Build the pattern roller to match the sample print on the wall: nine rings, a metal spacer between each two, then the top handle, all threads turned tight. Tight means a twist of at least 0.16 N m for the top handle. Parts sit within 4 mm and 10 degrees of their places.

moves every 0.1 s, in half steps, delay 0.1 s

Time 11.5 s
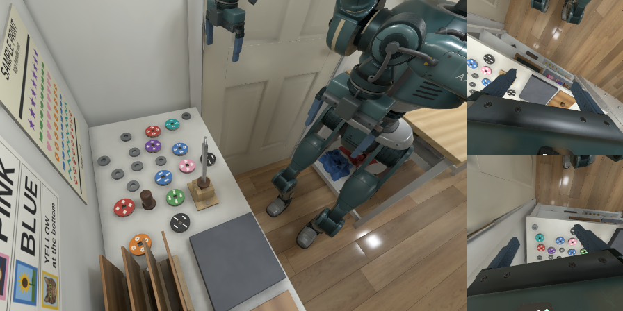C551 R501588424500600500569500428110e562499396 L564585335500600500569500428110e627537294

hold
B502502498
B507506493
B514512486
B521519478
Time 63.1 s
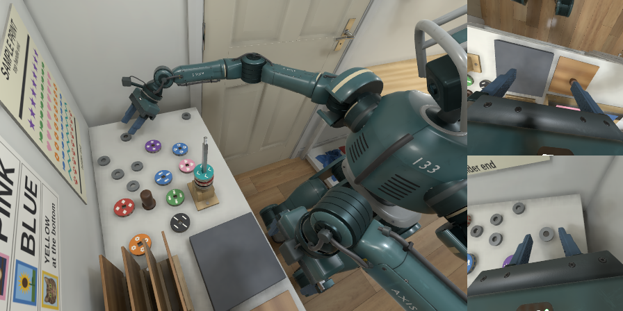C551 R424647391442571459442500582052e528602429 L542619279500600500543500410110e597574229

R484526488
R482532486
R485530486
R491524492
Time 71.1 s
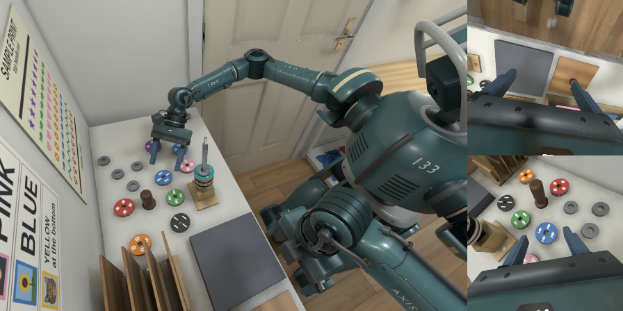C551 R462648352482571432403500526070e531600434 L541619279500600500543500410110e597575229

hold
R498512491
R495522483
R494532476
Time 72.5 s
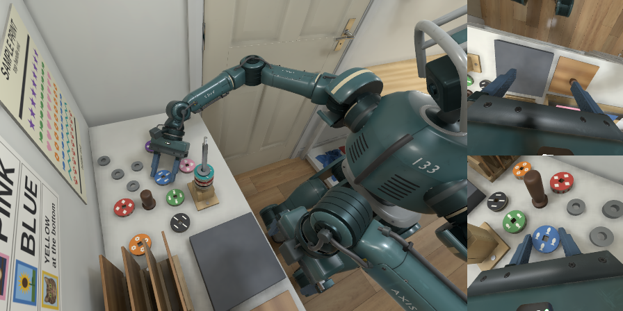C551 R461656347482571432403500526052e529604429 L541619279500600500543500410110e597575229

R503460503500502500500
R509426513500506500500
R521400524500510500500
R533386532500512500500
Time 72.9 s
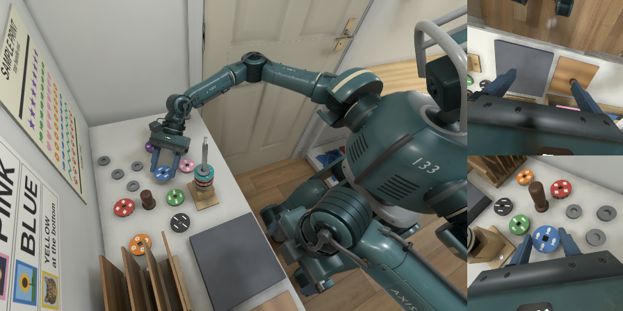C551 R463641349479571433405500530052e531598435 L541619279500600500543500410110e597575229

R545388533500512500500
R555392526500512500500
R564394518501512499500
R572400509501512499500
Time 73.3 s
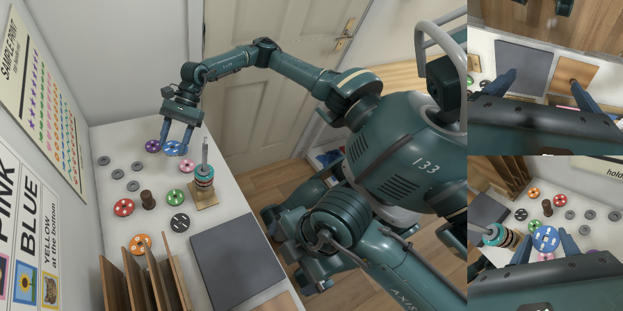C551 R473621354473571435407499538052e539591445 L541619279500600500543500410110e597575229

R577404499500512500500
R581408490500514500500e519474515
R583410483501514499500
R578420477501514499500
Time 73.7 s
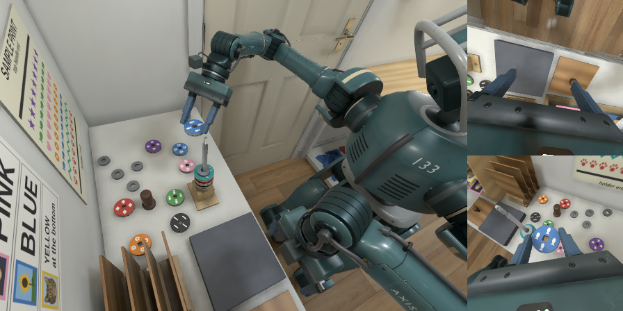C551 R489600354466571438412499547052e543586448 L541619280500600500543500410110e596575229

R567432470499514499500
R539454468499510499500
R512478471500506500500
R497494481
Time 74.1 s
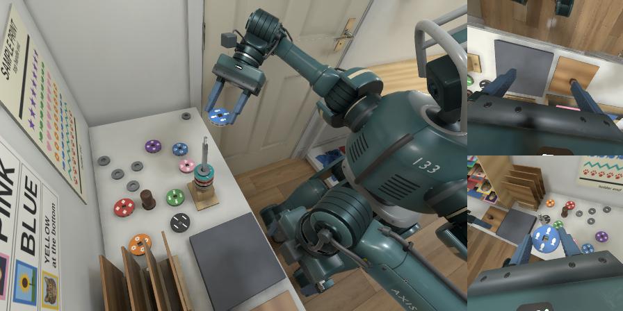C551 R501588348461571441416500554052e540581444 L542619279500600500543500410110e596575229

hold
hold
R500500500
R499500496
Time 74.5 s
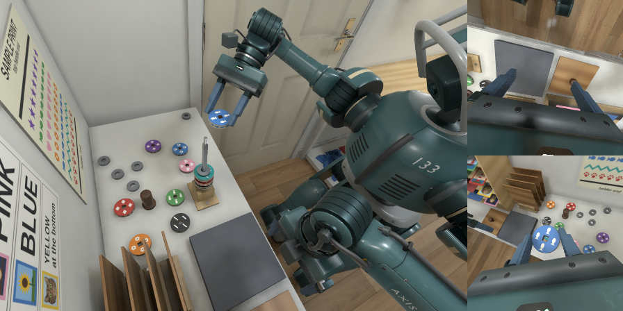C551 R500588346461571441417500555052e539581443 L541619279500600500543500410110e596575229

R488500481
R475502463
R468504451
R468506451e474484462
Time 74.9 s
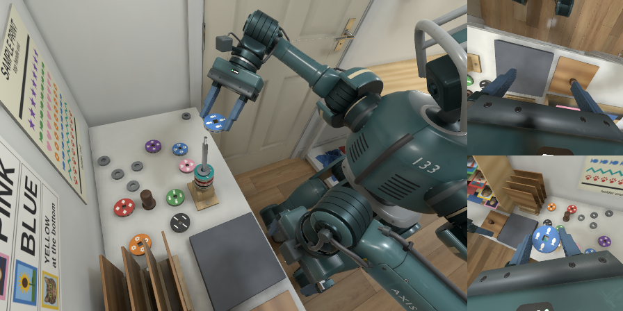C551 R495588338461571441416500555052e535579438 L541619279500600500543500410110e597575229

R478508466
R488508481
R495518494
R499530499
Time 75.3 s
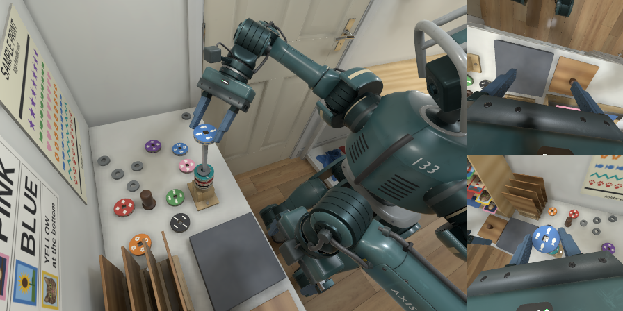C551 R493590334461571441416500555052e532578434 L542619279500600500543500410110e597575229

R500550500
R501570501
R500588503
R500596500
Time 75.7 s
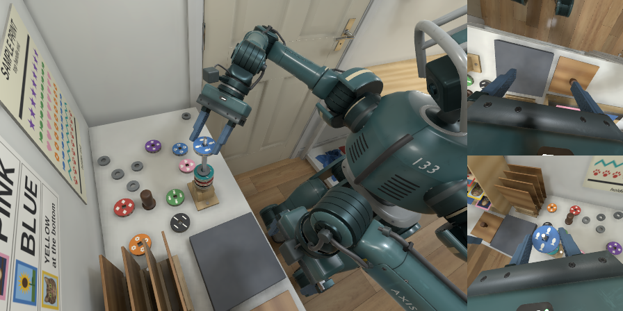C551 R493604335461571441416499555052e533584437 L541619279500600500543500410110e597575229

R500592500
R500578500
R501556501
R500534500
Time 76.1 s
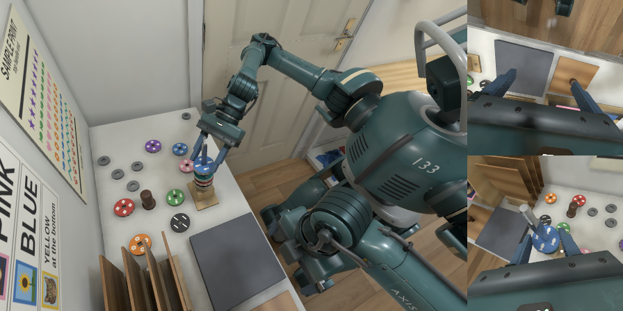C551 R493621335461571441416500555052e534589438 L541619279500600500543500410110e597575229

R500514500
hold
hold
hold
R500504500501500499510
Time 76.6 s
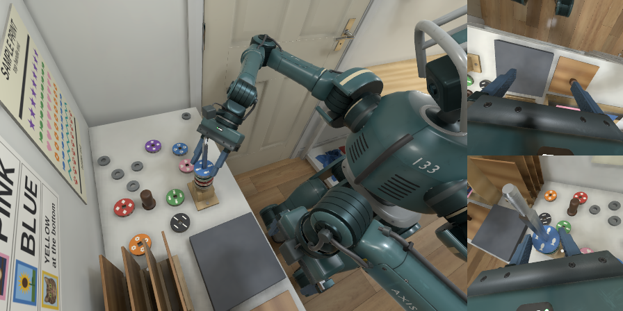C551 R493622334461570441416500555052e534590439 L542619279500600500543500410110e597575229

R500504500501500499506
hold
hold
R504496507500500500507
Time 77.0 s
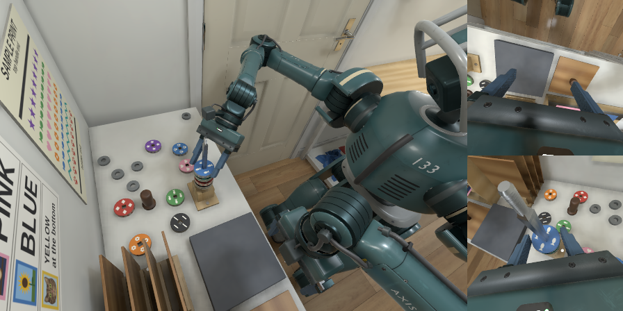C551 R493623334461571441416500555058e534590438 L542619279500600500543500410110e597575229

R511494522
R517492546500512500500
R518492575500530500500
R506494588501548501486
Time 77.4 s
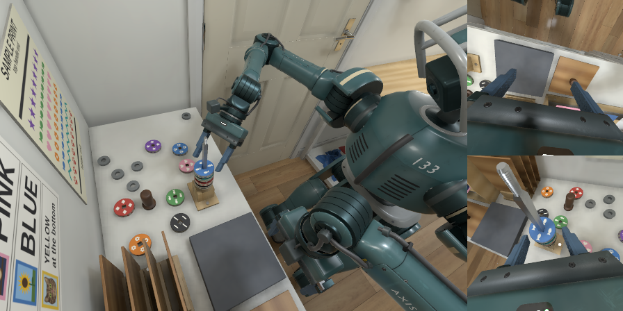C551 R496621346453571447425500566065e540590446 L541619279500600500543500410110e597575229

R486498590501560501500
R470502587500568500500
R466506586500572500500e508496506
R465510587501572501500e499494499
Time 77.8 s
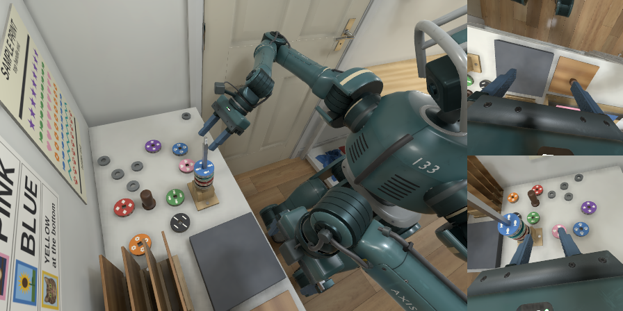C551 R492622363435571471459500591051e545591450 L541619279500600500543500410110e597575229

R462512590501572501500
R460518594501572499500
R460524597501570499500
R463532600500568500500
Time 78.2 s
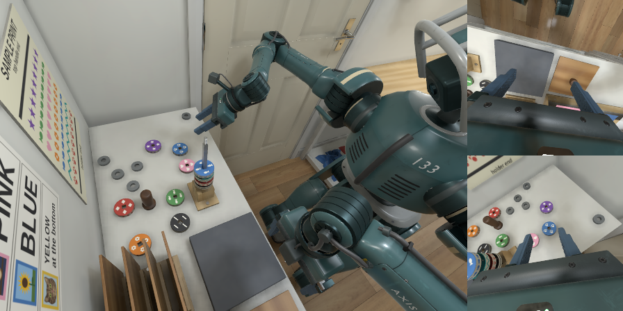C551 R483625383430571508511500599051e544591449 L541619279500600500543500410110e597575229

R467538601501566501500
R470546602501566501500
R471552600501564499500
R476556596501562499500e488508492
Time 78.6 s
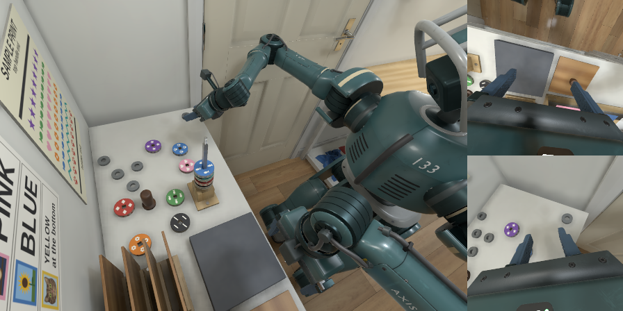C551 R476635405442571540556500583051e543593449 L542619279500600500543500410110e597575229

R480558589501560501500e487506488
R483552571501548501500e487506488
R487544546500528500500
R493528522500512500500
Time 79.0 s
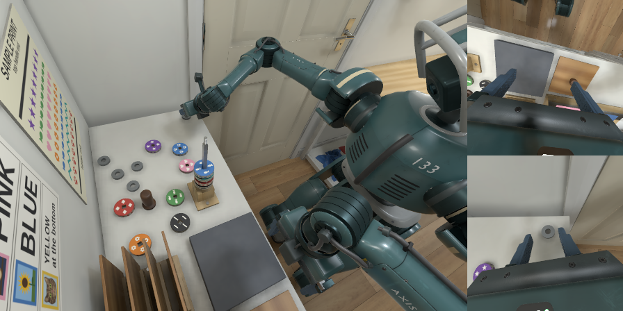C551 R472647420459571558581500558051e541595446 L541619279500600500543500410110e597575229

R497512508
hold
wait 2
R494510505
R489522512
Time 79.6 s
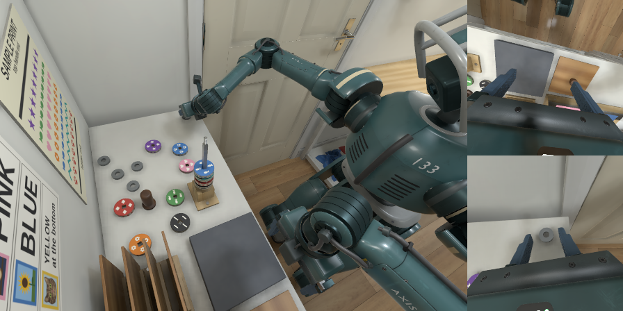C551 R472648421459571558582500558051e540595446 L541619279500600500543500410110e597575229

R488530516
R489532515
R492526509
R497518505500500500474
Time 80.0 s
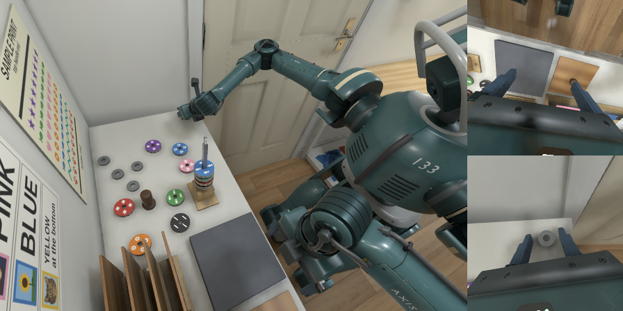C551 R469654424459571558582500558051e540597446 L541619279500600500543500410110e597575229

R500508503
hold
hold
hold
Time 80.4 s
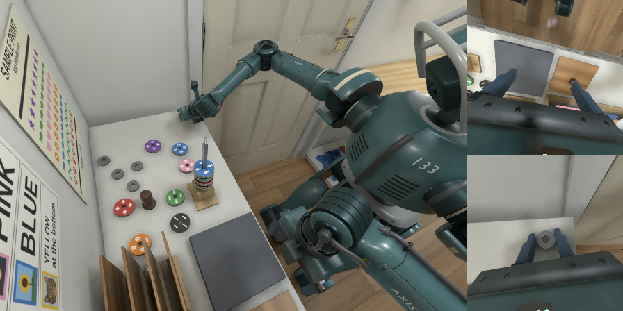C551 R469656425459570558582500558035e540597446 L541619279500600500543500410110e597575229

hold
R499496499
R500480497500498500500
R504460489500494500500
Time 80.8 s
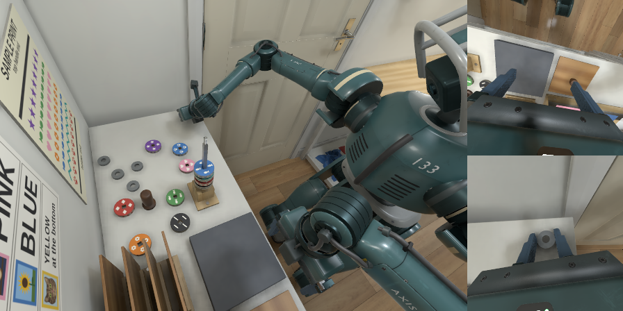C551 R469653424459571558581500559034e540597446 L541619279500600500543500410110e597575229

R515438463500484500500
R527422434500472500500
R538418413500464500500
R543422403500462500500
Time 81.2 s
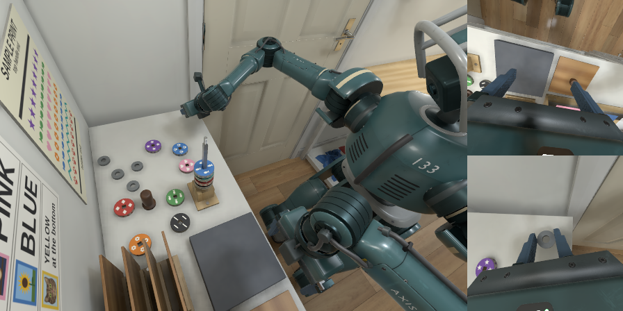C551 R475639412449570549569500572034e542594448 L542619279500600500543500410110e597575229

R547426400499462499500
R549428398499460499500e485476484
R550430397500458500500
R552430396500458500500
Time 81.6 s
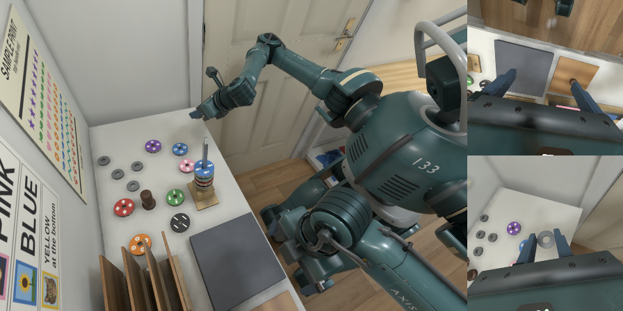C551 R485623390437570532545500589034e539589444 L542619279500600500543500410110e597575229

R552430396501458499500
R552428396500458500500
R552430396499460499500e466458447
R551430394499462499500e467450438
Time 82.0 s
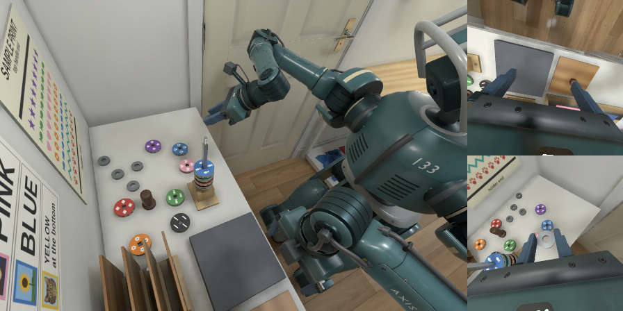C551 R496608368430571511516500599034e532583435 L541619279500600500543500410110e597575229

R546428392500466500500e476424430
R539430393500472500500e486410427
R527432401500480500500e496410426
R514440410499488499500e497432428
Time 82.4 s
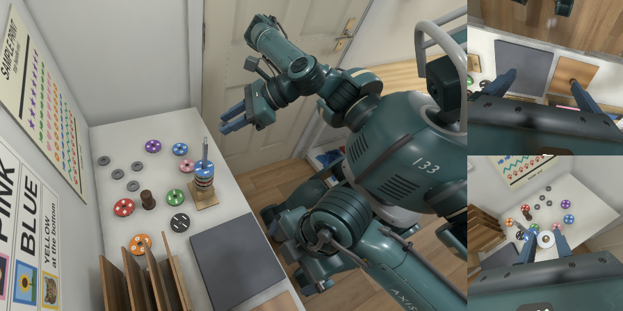C551 R505593345429571497495499600034e528565419 L542619279500600500543500410110e596575229

R493460437499492499500e498464449
R479482468500494500500
R481494490
hold
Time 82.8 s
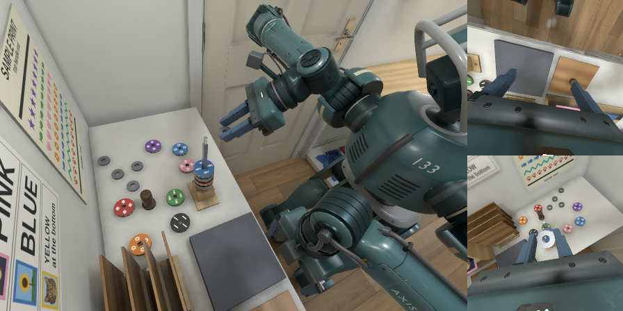C551 R502587337430571494491499600034e528561412 L541619280500600500543500410110e596575229

R500500500499500501500
R500500500
R497500500
R483502499
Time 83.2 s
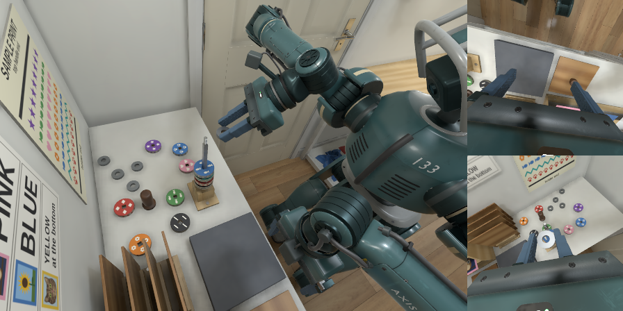C551 R502587336429571494491500600034e528561412 L541619279500600500543500410110e597575229

R468502497
R458504497
R456506499
R469508498
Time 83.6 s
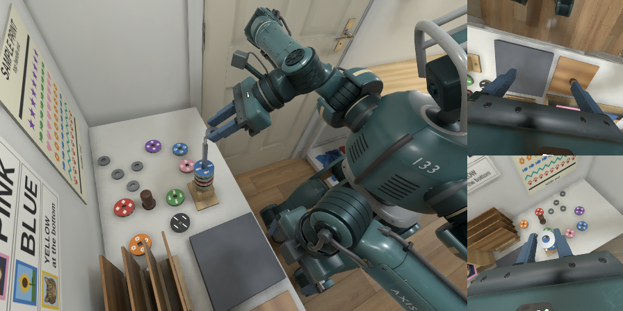C551 R493588336430571494491500600034e527563412 L541619279500600500543500410110e597575229

R483512499
R494518500
R500528500
R500546500
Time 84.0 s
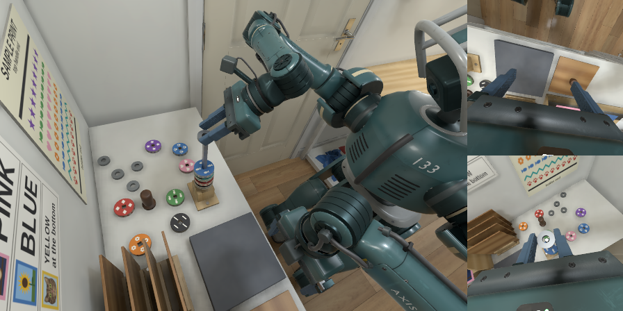C551 R492592336429571494491500600034e526565413 L541619279500600500543500410110e597575229

R500564500
R500580500
R500586500e491530502
R500584500e493526501
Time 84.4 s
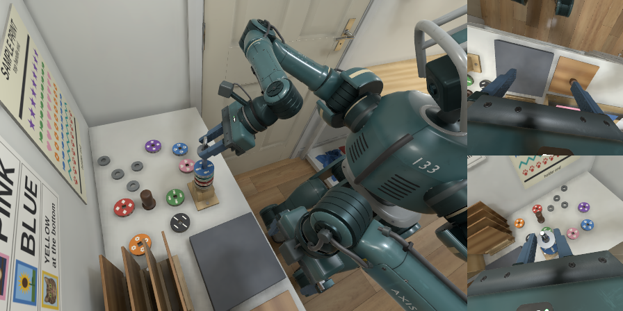C551 R492608336429571494491500600034e524572413 L541619279500600500543500410110e597575229

R500570500
R500550500
R500530500
R501514499
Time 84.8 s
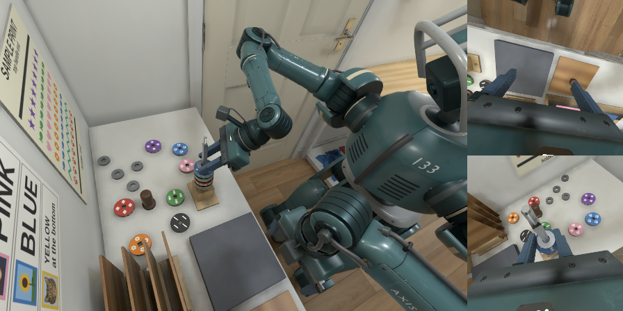C551 R492619336429570494491500600034e523576413 L542619279500600500543500410110e597575229

hold
hold
R500500500500500500500
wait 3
R499502499500500500510
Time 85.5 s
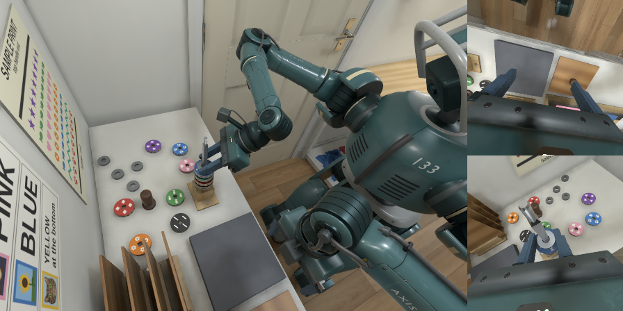C551 R492619336429570494491500600034e523576413 L542619279500600500543500410110e597575229

R499502499500500500506
R500500500
hold
R501498501500500500507
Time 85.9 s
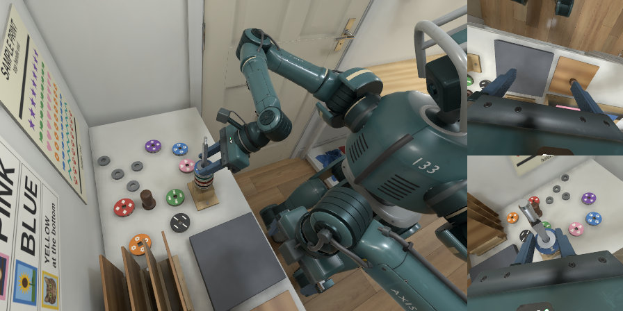C551 R492619336429570494491500600041e523576413 L542619279500600500543500410110e597575229

R515498502
R534498505500498497500
R546494516500488497500
R545492530500478500500
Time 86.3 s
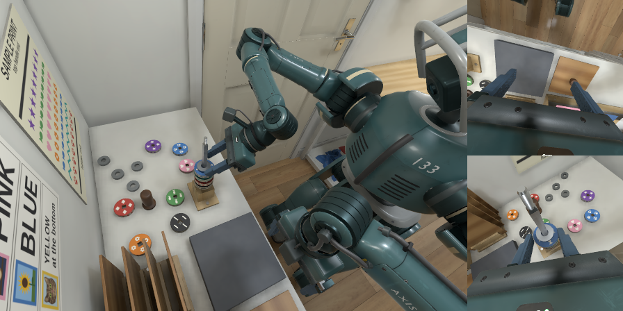C551 R499618338430571490485500599047e524576415 L541619279500600500543500410110e597575229

R521490548500464500500
R490490562500452497500
R466494562499448499500
R454496551499448499500
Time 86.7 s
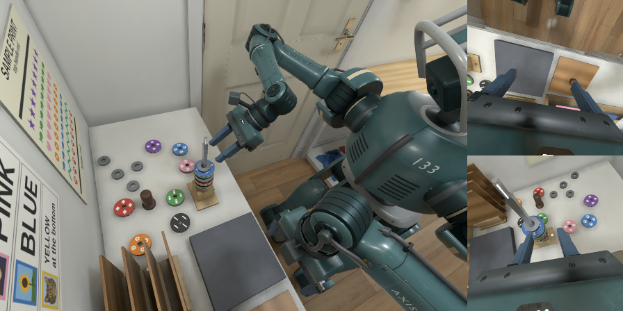C551 R498617349436571470457500590047e536582440 L541619280500600500543500410110e597575229

R443498532500450500500
R434498513500452500500
R426502488500452500500e495498494
R419504465499452501500
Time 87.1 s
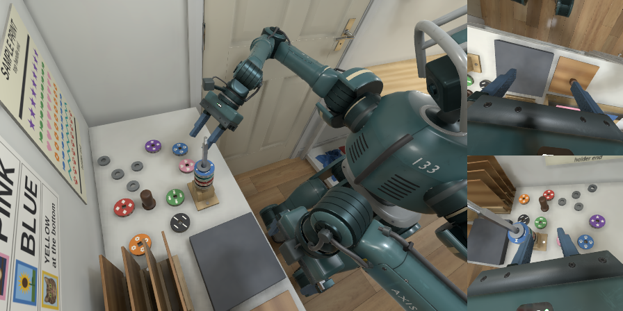C551 R484617352451571449428501570047e542586447 L542619280500600500543500410110e597575229

R419510441499454501500
R421516423500454500500
R431518409500456500500
R439520404499458501500
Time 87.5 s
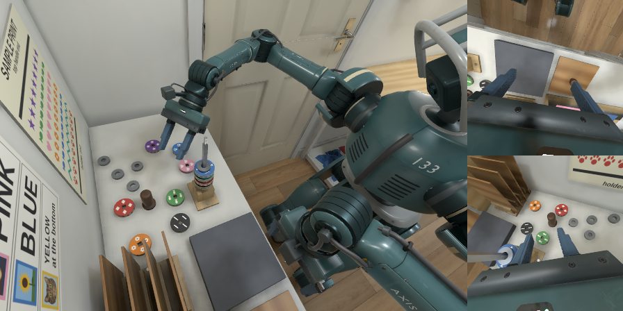C551 R467619338470571436410501543047e529585431 L541619279500600500543500410110e597575229

R458518422499466501500
R478514450500476500500
R492506475501486501500
hold
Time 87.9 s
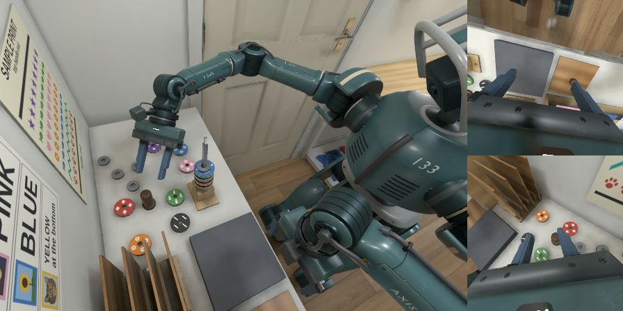C551 R460622326482571432403500525047e522588417 L541619279500600500543500410110e597575229

hold
hold
hold
B500497503
B499491511
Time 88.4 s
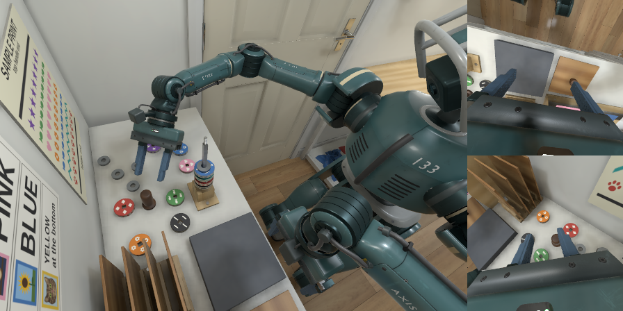C551 R460622326482571432403500525047e522588417 L542619279500600500543500410110e597575229

B498482520
B498475527
B497470532
B497468536
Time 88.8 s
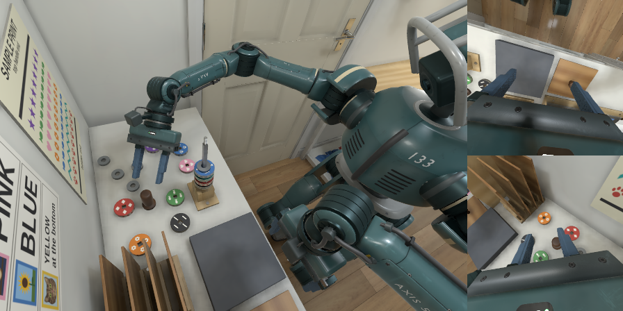C551 R459622322487571430402500518047e513588418 L543619282500600500549500413110e602575236

B497468537
B498469535
B498473530
B498478524
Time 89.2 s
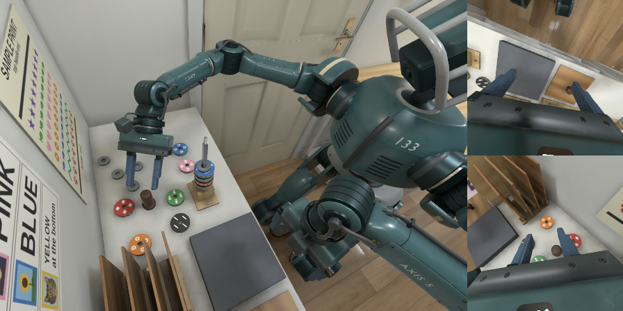C551 R457622317495571430400500508047e502588417 L545619286500600500558500419110e608575246

B498485517
hold
hold
hold
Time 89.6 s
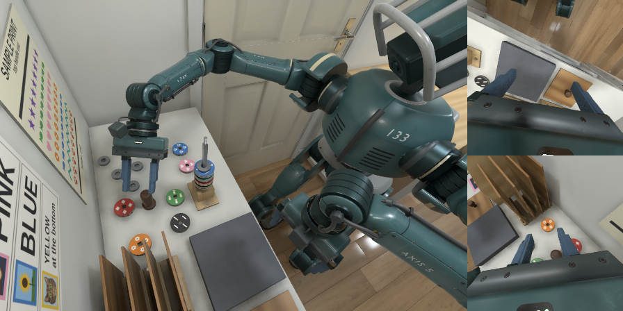C551 R457622315497571429400500505047e498588417 L546619287500600500561500420110e610575249

hold
hold
hold
R501514492504502499522
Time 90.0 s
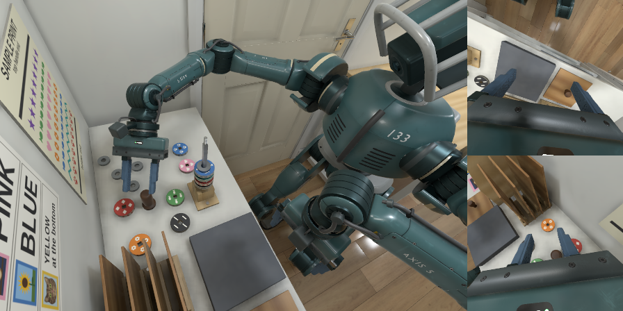C551 R457622315497571430400500505048e498588417 L546619287500600500561500420110e610575249

R500530482510506499500
R502558463516510500500
R502578451520512498500
R502588445523512499500
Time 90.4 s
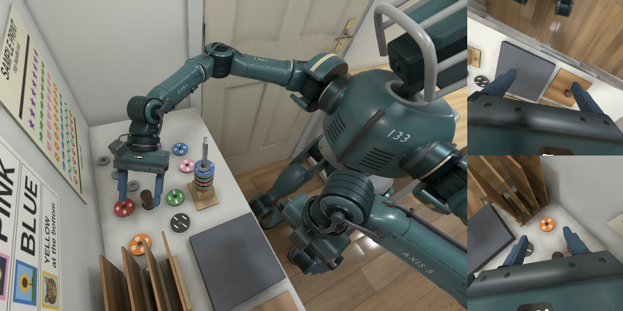C551 R457635307493579439401500512069e498589408 L546619287500600500561500420110e610575249

R501586446521512497500
R498566459514508498500
R499542474506504500500
R498518489
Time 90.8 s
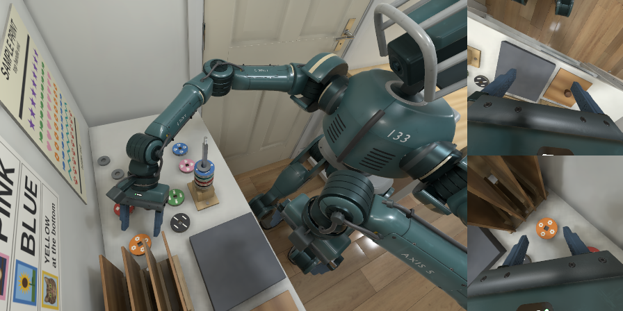C551 R457648299491584447401500517069e499593393 L546619287500600500561500420110e610575249

hold
R500500500
hold
R500502500
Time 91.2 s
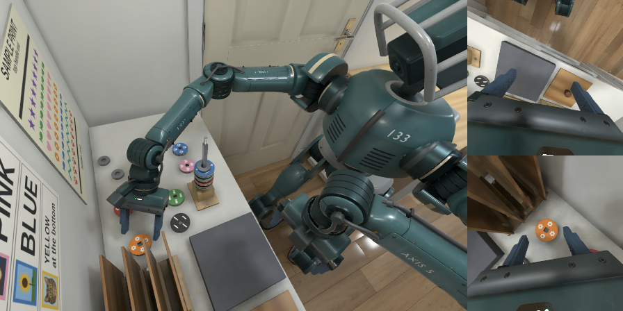C551 R457648299491584446401500517069e499593393 L546619287500600500561500420110e610575249

R499512490
R496522480
R494530476
R494532478
